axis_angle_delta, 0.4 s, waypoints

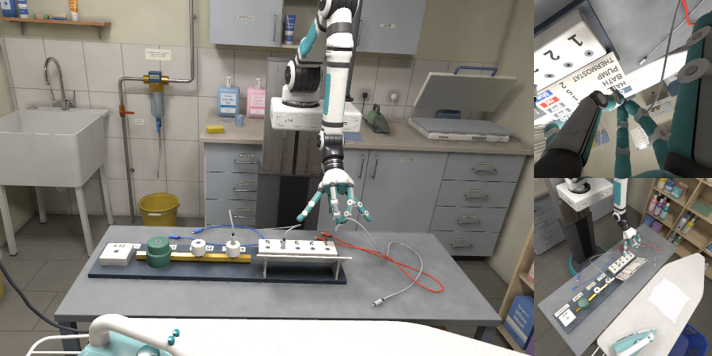R 555 82 157, 71 7 -70, 68 17 71, 6, tips 0 -11 147, 113 -37 129, 7 8 147, -7 9 147, -109 -36 132. Base. Camera 1527 -186 706, -91 5 -40, 3 100 6

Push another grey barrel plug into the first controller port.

position: -1.9 -1.6 -3.7; rotation: 0.13 -0.53 -0.84 14.7; gripper: 0.0; thumb: 0.0 0.0 0.0; index: 0.0 0.0 0.0; middle: -1.2 0.0 -0.5; ring: 1.1 -0.3 -0.5; little: -0.4 -0.1 -0.4
base: 0.0 0.0 0.0
